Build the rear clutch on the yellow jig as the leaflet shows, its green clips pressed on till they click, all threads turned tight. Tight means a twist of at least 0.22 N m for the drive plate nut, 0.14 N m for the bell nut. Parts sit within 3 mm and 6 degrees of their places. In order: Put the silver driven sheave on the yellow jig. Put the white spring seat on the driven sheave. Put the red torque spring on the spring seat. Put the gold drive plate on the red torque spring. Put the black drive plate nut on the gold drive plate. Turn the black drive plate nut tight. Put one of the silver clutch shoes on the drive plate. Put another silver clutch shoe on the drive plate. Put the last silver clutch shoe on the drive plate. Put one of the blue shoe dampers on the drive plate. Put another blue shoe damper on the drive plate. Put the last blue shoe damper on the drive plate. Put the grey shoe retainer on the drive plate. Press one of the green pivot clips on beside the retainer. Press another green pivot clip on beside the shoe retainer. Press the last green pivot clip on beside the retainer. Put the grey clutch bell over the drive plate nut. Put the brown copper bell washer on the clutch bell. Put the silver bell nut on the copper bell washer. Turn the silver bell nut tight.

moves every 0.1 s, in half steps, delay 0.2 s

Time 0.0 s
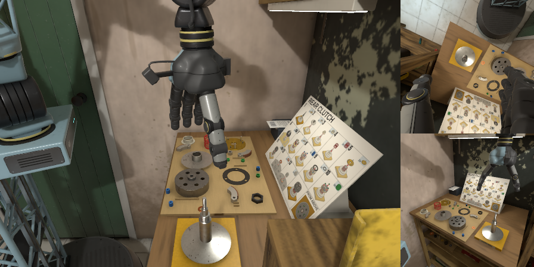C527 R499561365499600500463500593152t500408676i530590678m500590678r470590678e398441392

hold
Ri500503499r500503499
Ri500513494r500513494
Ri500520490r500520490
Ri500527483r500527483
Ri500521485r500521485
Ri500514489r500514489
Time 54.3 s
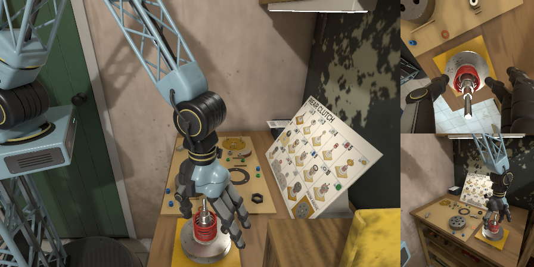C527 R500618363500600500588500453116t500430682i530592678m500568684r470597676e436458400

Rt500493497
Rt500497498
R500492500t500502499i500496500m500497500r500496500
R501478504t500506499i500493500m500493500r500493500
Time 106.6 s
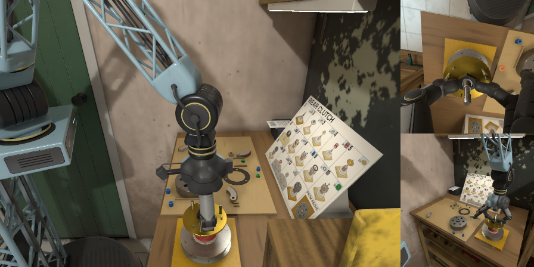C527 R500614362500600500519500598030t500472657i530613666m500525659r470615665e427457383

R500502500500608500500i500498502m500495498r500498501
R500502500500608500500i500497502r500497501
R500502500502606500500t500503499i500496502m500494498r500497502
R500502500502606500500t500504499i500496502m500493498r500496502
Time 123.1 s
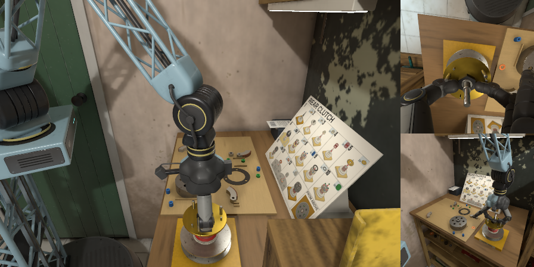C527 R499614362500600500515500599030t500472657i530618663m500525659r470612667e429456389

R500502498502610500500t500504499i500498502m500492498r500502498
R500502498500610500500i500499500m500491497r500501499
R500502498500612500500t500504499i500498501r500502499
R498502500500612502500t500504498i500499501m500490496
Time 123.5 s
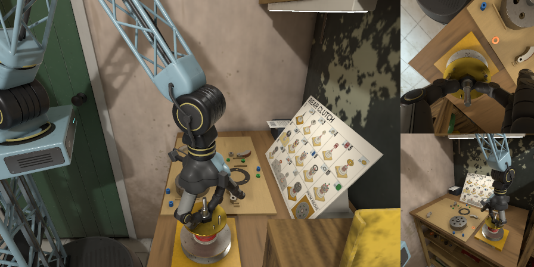C527 R499614362500600500581500559029t500473657i530615665m500525659r470610669e433456399

R498502500502612500500t500505498i500501499r500502499
R498504500502610500500m500489496r500499500
R498502500500608500500t500506498i500501499r500498501e526512550
R498504500500606502500i500501499m500488495r500499501
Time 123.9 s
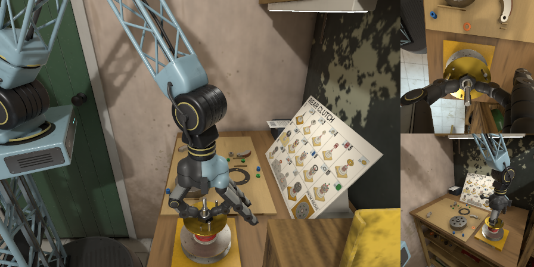C527 R499614362500600500599500484028t500473657i530609670m500524659r470612667e437458407

R498504500500606502500
R498504500502606500500t500506497i500503498r500502498
R498504500502606500500
R498504500500604500500
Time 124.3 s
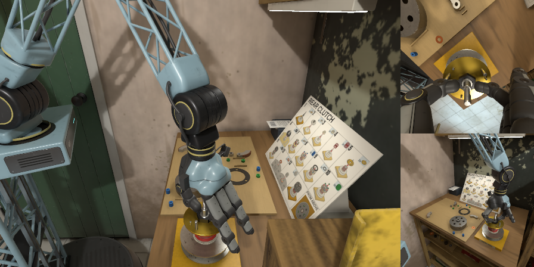C527 R499614362500600500561500421028t500473658i530604673m500524659r470607671e442460417

R500504500500594502500
R500504500500580502500e524522542
R498504498499558494500
R498504498495540487500
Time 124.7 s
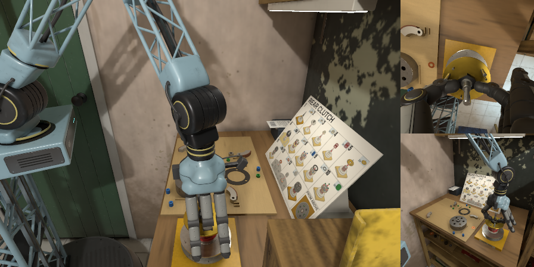C527 R499614362500600500496500400028t500472658i530606672m500524659r470602674e446464426

R498504498492530483500
R498504498492526481500
R496504501490526482500
R496504501490526482500
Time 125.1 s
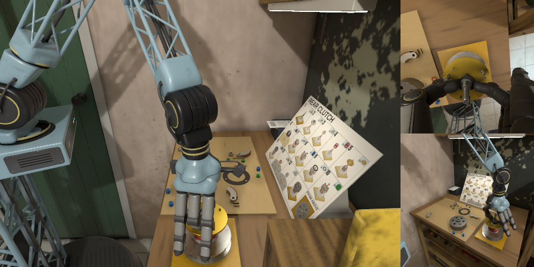C527 R499614362511599495465499406028t500472658i530606672m500523659r470602674e443461428

R496504501488526484500
R496504501486526485500
R496506501486526485500
R496506501486526485500i500502498m500491496r500506496
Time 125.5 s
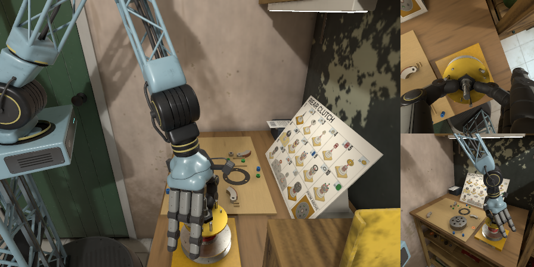C527 R499614362520597486450498413028t500471658i530606672m500523659r470602674e438458430

R496506501485524487500
R496506501483524489500
R496506501488518492500
hold
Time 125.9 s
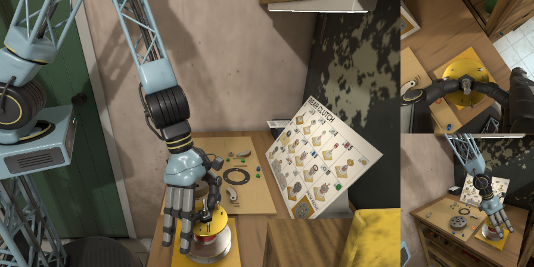C527 R499614362527592470433495426028t500471657i530602674m500523659r470603673e436456434

hold
hold
hold
R498508500500506502500t500510496i500507496m500488495
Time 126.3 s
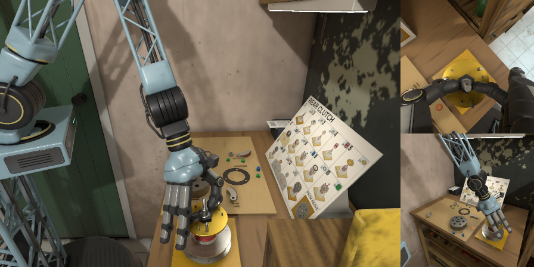C527 R499614362527590467430495429028t500471657i530602674m500523659r470603673e436457436

R500506502500512502500t500515493i500508495m500480490r500506496
R501506504498510500500t500518492i500506496m500478488
R500506502t500513494i500502498m500482491r500504498
Rt500504498i500499501m500493497r500501500
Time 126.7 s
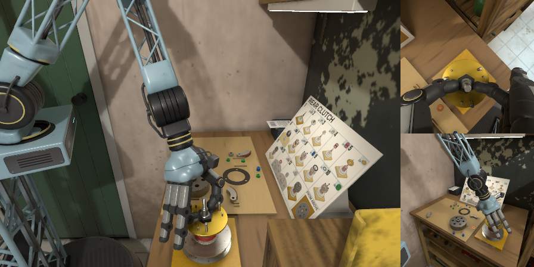C527 R499614362525590466426495433028t500472658i530606671m500523659r470604673e439460443

Rt500499500i500499501m500499500r500498501
R500506500500496502500t500498500m500501500
hold
R500504500500488502500t500498500m500502500e493488469
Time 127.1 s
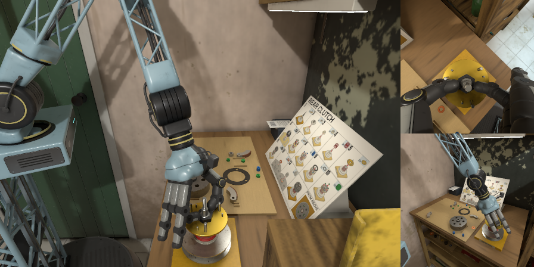C527 R499614362525590465425495434029t500471657i530604673m500523659r470603674e439460443

R498502500500480500500t500496500i500504498m500504500r500507496
R498500498500478500500t500493500i500509494m500509500r500513492
R498498498500478500500t500495500i500510493m500509501r500518488
R500498502500480500500t500497501i500514489m500505501r500512492
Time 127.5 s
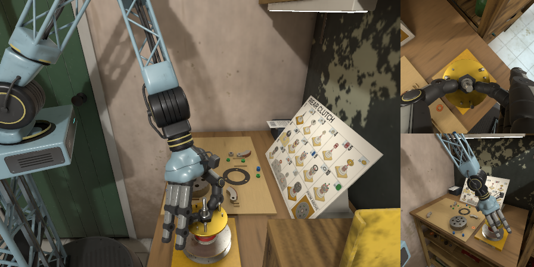C527 R499615362528590468433495426038t500467657i530606672m500528659r470605673e436456432

R500498500500482500500t500500501i500513489m500501501r500513489
R500498498500482500500i500511491r500509492
R500498502500482500500t500501500r500508493
R500498500502480500500
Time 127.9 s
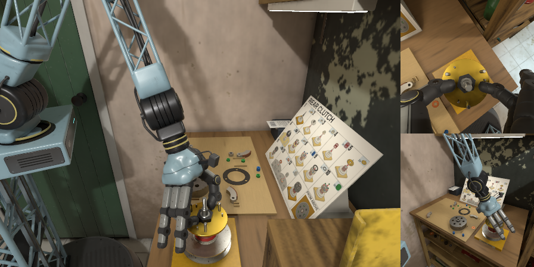C527 R499615362532590471442494419045t500464658i530619661m500533660r470618662e430452417

R500498498502480500500i500501499
R502498498502480500500
R500498500500478500500
R500500498500474500500
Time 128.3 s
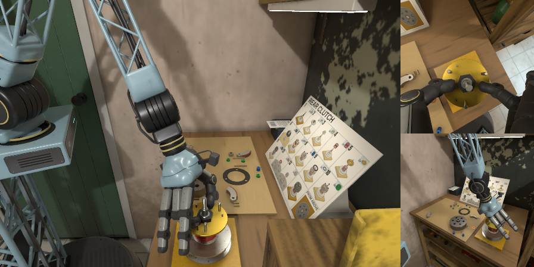C527 R499615362535590476454494411045t500465658i530624657m500533660r470624657e425450404

R500500498502472500500
R502498498502470500500
R502498500502472500500t500504500m500498500
R500502500500482500500t500507500m500495500e483504461
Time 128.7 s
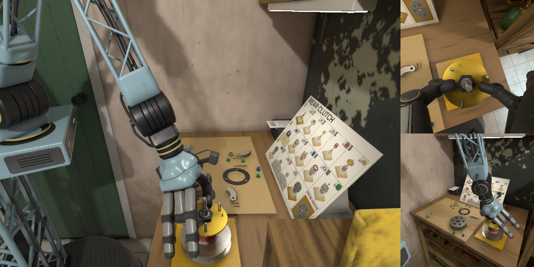C527 R499614362539591483470494405044t500465658i530624657m500532660r470624657e420450392

Rt500510500m500491500e494504481
Rt500510500m500489500e498502492
R500500498t500500499i500500501m500498499e499500496
Rt500506495i500495505m500488493r500495504e502502498
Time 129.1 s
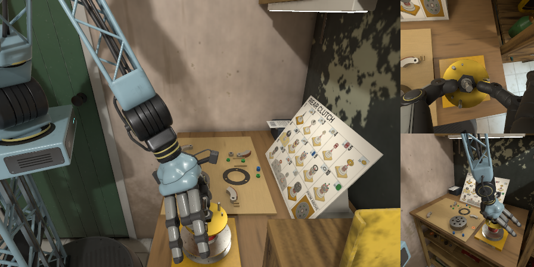C527 R500615363540591487481494402034t500471658i530624657m500528660r470624657e417450387

Rt500513492i500493506m500480488r500493506e502502498
Rt500516492i500491508m500478488r500492506e500502500
Rt500519491i500491507m500475487r500492506e500500500
Ri500493505r500492506
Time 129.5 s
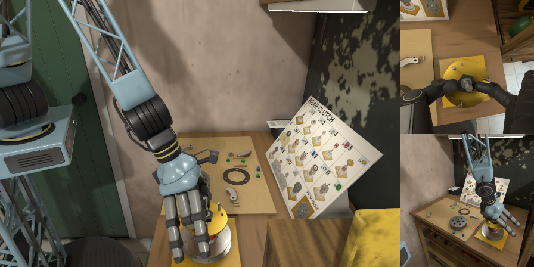C527 R500615362540591487481494402033t500470658i530618663m500526659r470619662e417450387

Rr500492505
Rt500518492i500496503m500476488r500493505
Rt500509496i500499500m500488495r500499501
R500502500t500499500i500502498m500499500r500505497
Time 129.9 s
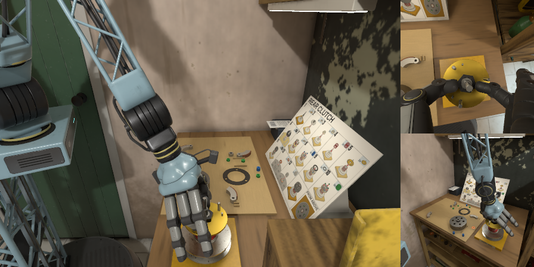C527 R499614362540591487481495402033t500470658i530610669m500526659r470609669e417450387

R500502500500498500500m500501500
Rt500499500
R500502502500508500500t500498500i500506496m500502500
R500500502500522500500t500497500m500502500
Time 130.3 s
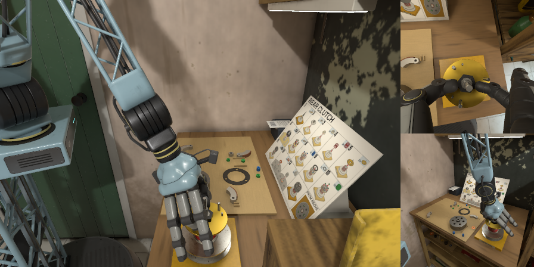C527 R499615362541591487482495402034t500470658i530606671m500526659r470612667e417450386

R501498504500530500500t500494500m500505500r500502499e521496549
R500498502500530500500t500496500i500510493r500506495e522498552
R498500498500528500500t500498500i500509493r500508494e526500560
R501500504500524500500i500509492r500508493
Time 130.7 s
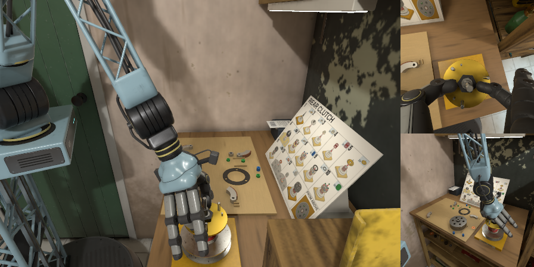C527 R499614362538591481465495406043t500465658i530612667m500531660r470615665e421450394

R501500504500520500500i500508493r500506495
R500502500500520500500
R498502500498520500500i500504497r500502498
R498502502498516500500m500501501
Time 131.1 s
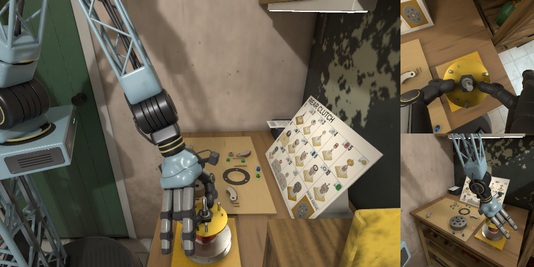C527 R500614363535591477453496412044t500465658i530622659m500532660r470623658e425450405

R498500502498514500500
R500502498500512502500
R500504502500512502500
R501502504500514500500
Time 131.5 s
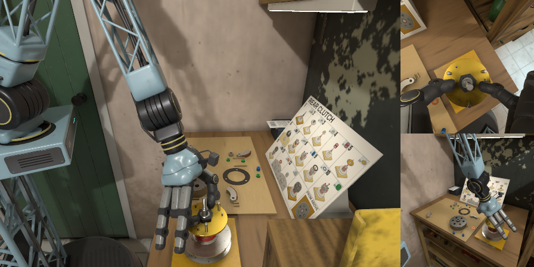C527 R499614362532590472443495418045t500465658i530625657m500533660r470624657e430452419

R500500500498516500500
R502500500498518500500
R503500503498518500500
R502500502500518500500
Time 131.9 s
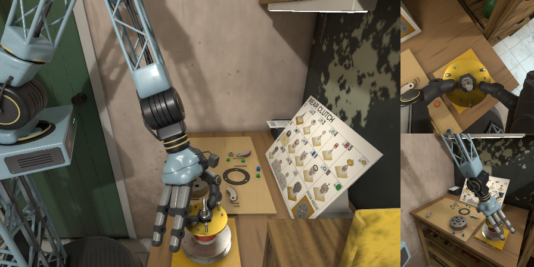C527 R499615362529591470436495424045t500465658i530624657m500533660r470624657e436457435

R500500498500514500500
R500500500498508500500
R500500502498506500500
R498500498500506500500
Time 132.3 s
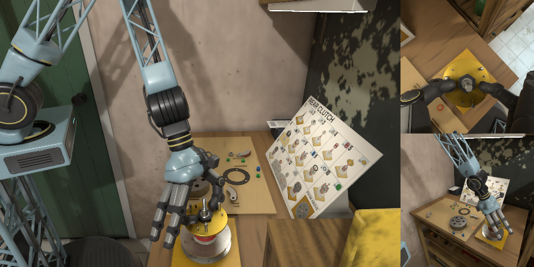C527 R500614363526591467427495431045t500465658i530624657m500533660r470624657e440462447

R500502500500504500500
R500500500500498500500e502500500
R500500498500486500500e491484467
R500500498500476500500e481468433
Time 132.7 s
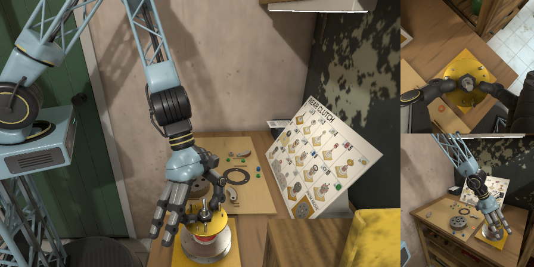C527 R499614363525590465425495434045t500465658i530624657m500533660r470624657e441463450

R497500497500472500500e474464420
R496500499500470500500e479472435
R498500500500470500500
R500500500500466500500
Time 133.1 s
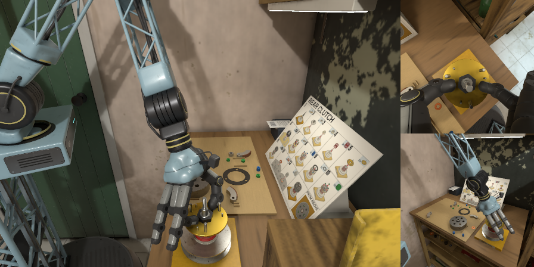C527 R500615363530590469437495423045t500465658i530624657m500533660r470624657e437458437

R499500496500464500500
R500498498500462500500
R500498498500462500500e501498475
R500500498500462500500
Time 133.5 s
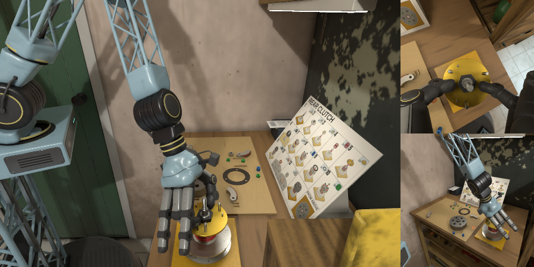C527 R500614362536590477457495410045t500465658i530624657m500533660r470624657e437457434

R499500496500468500500m500497500
R500502500502480500500t500504500m500494500
R500504500t500507500m500491500
Rt500510500m500490500
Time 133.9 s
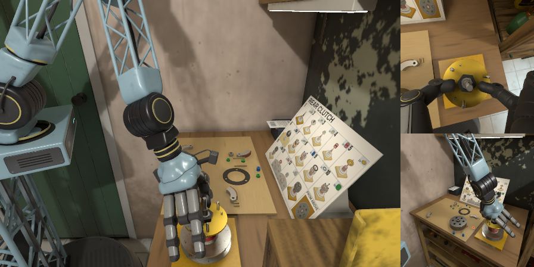C527 R500614363540590486480494402043t500465658i530624657m500531660r470624657e437457429

Rt500505500m500499500
Rt500502498i500499501m500496498r500498502
Ri500498502m500495497r500496504
Rt500500498i500497503r500495505
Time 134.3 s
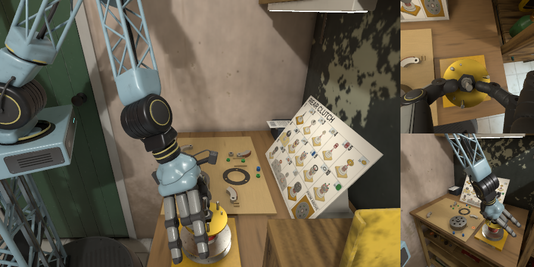C527 R499614362541590487481495402034t500470659i530624657m500527661r470624657e438457429

hold
Ri500498502m500496499r500499501
Rm500497499
Rt500501500m500499500
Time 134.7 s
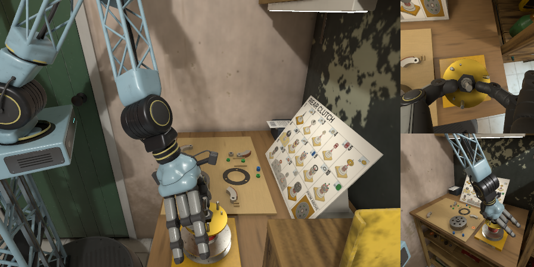C527 R499615362541590488481495402034t500469658i530621660m500526659r470620661e438457429

R502500500t500500501i500501499m500500501
Rt500499500m500501500
R502500500500498500500m500501500
R502500500500508500500t500498500m500502500
R500498500500522500500t500497500m500502500
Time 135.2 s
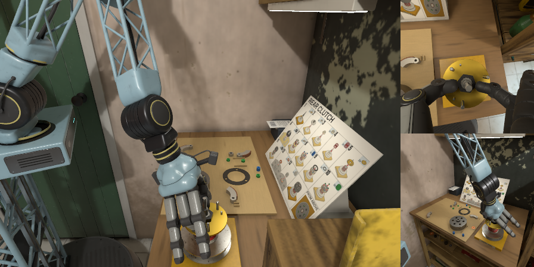C527 R500615362541590488481495402035t500469658i530620661m500527659r470621661e438457429

R500498502500534500500t500496500m500505500
R501498504500536500500m500503500
R500500502500536500500t500498500i500503497m500503500r500502499
R500500502500536500500i500504496r500503497
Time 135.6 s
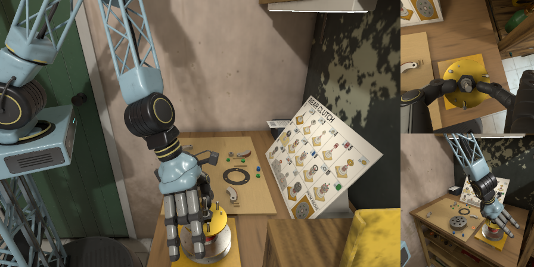C527 R500614362538590481466495406041t500466658i530620662m500530659r470621661e437456431

R500500502498534500500i500505496r500503497e498500509
R502500502498530500500t500501500r500503497e507508529
R502500502500528500500r500505496e519522555
R502500502500530500500i500504496
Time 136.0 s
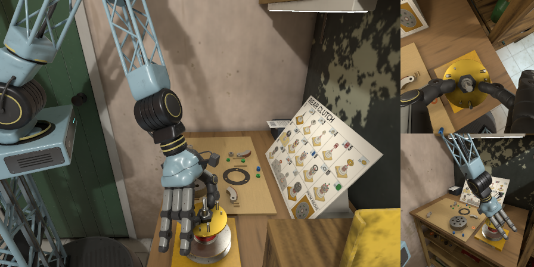C527 R500614362532590471442495419044t500465658i530621660m500532659r470620661e436456434

R500500502500530500500
R500500502500524500500i500503497m500500501r500501499
R500500500500514500500i500504496
R500500498498508500500
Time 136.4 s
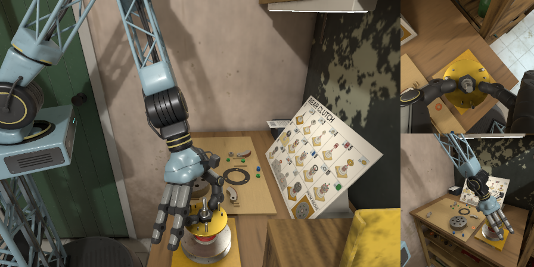C527 R500614363526591467429495430044t500466657i530621660m500532659r470625657e441464450

R500500498500508500500
Ri500503497
R500500500500500500500
R500502500500488500500
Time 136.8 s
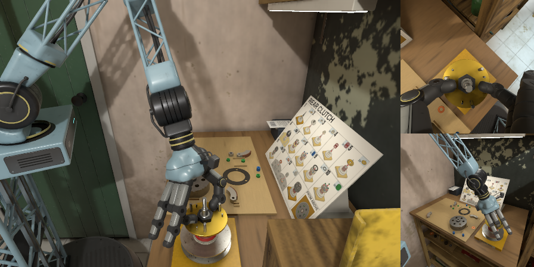C527 R500614362524591465424495435044t500466657i530621660m500532660r470625657e443467455

R500500498500476500500i500503497e477460427
R497498497500470500500e473458418
R497498497500468500500e479468435
R498500500500468500500i500503497
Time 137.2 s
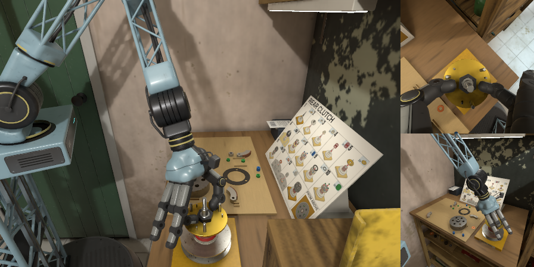C527 R500614362527591467431495428044t500466657i530620661m500532660r470625657e440461444

R500500500500466500500
R500500498500464500500i500503497
R500498500500462500500i500506494
R500500498500462500500
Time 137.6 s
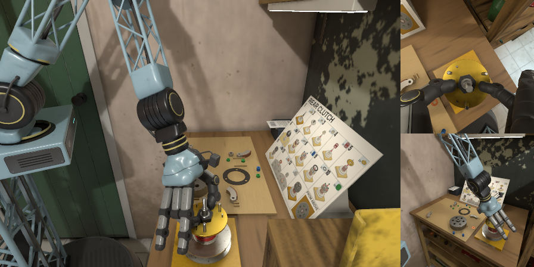C527 R500614362534590474450495414044t500466657i530618663m500532660r470625657e438458436

R499500496500462500500
R499500496500466500500t500503501m500498500
R500502500502478500500t500507500m500495500
R500504500t500510500m500492500
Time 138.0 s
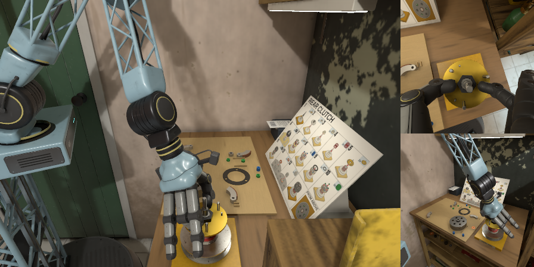C527 R500614362540590484474494404043t500466657i530619662m500532660r470625657e439458434

Rt500510500m500490500
Rt500501499i500505496m500496498r500498502
Rt500501498i500503498m500495497r500496504
Rt500502497i500501499m500494496
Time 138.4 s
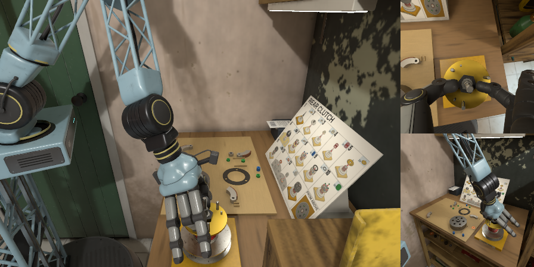C527 R500614363541590487481495402034t500471659i530619662m500528661r470625657e439459432

Rt500506497i500498501m500492497r500496503
Rt500507498i500497502r500497502
Ri500495503r500497502
Rt500503499i500499501m500496499r500500501
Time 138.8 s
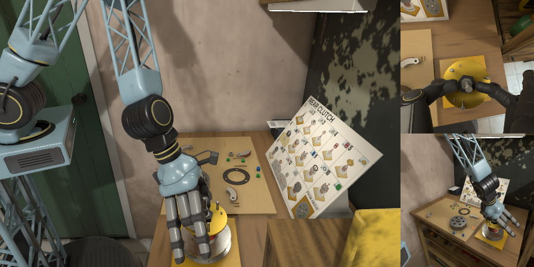C527 R500614362541590487481495402033t500470658i530616663m500526659r470618662e440459432

R500502500500500500500t500499500i500503498m500499500r500502499
R500502500500498500500m500501500
Rt500498500
R500502500500508500500m500502500
R500500500500524500500t500497500m500502500
R498498502500534500500t500496500m500505500e495498524
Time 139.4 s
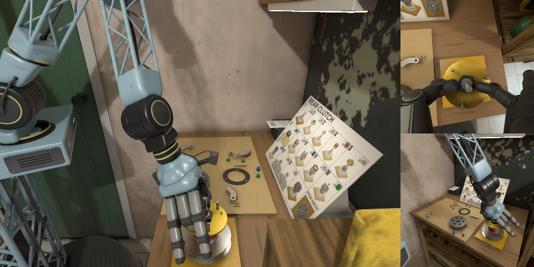C527 R500615362541590488481495402036t500469658i530620661m500527659r470620661e440459432

R500498502500536500500t500496500
R500498502500536500500t500498500i500501499r500501499
R500500502500536500500i500503498m500501501r500503497
R500500502500536500500i500503497
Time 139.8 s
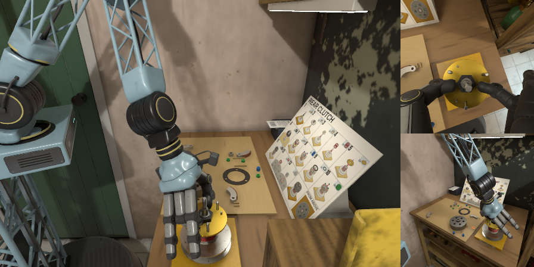C527 R500614362537590479460495408043t500465658i530620661m500531659r470620661e438458436

R502500502498534500500t500501500i500503497r500505496e502506526
R502500502498532500500e515524558
R502500502500532500500e528544590
R502500502500530500500
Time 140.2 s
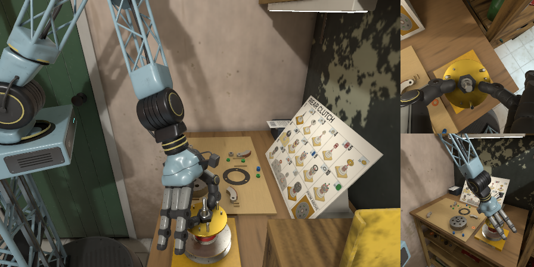C527 R500614362531590470439495421044t500465658i530623658m500532660r470622660e439460441

R502500500500522500500
R500500500500514500500
R500500498500510500500
hold
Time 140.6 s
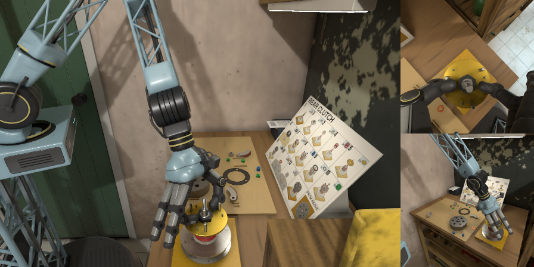C527 R500614362525591466426495433044t500465658i530624657m500532660r470624657e443467455

R500500500498504500500
R500500500500498500500
R500502500500482500500
R498500498500470500500
